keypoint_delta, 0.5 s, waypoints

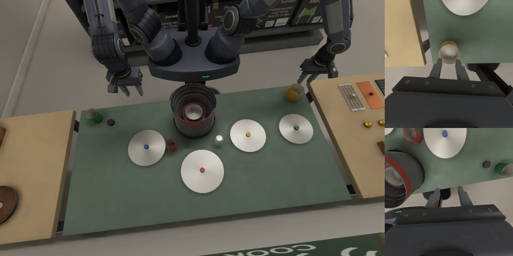R -260 594 419, 0 100 0, -100 0 -1, 45. L 501 705 540, 0 100 0, -100 0 -1, 34. Base. Camera 831, -4 92 40, 100 4 0

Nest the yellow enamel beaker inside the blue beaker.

R500500500500500500500500500 L498534502500500500500500500 B500500500
